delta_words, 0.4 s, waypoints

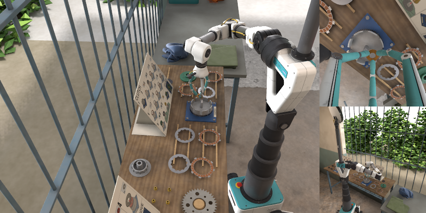R 166 1137 1299, -1 100 1, -14 -1 99, 21, tips 0 -16 199, 15 9 199, -16 9 200. Base. Camera 1257, -4 68 73, 100 5 0

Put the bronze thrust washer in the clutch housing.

R right 10 down 4 near 18 tipnear 1 close 15t500517494i478488491m522487491 B500501500
